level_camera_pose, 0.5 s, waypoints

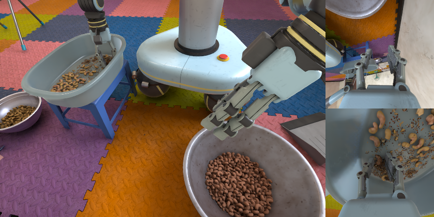R -247 398 631, 1 100 -7, -97 -1 -24, 30. L 87 236 185, -49 87 2, -38 -20 -90, 44. Camera 633, -3 74 67, 100 4 0
R438600408501600493403499476030 L522559296451587502462480410044

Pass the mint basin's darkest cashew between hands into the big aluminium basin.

R438600408501600493403499476011
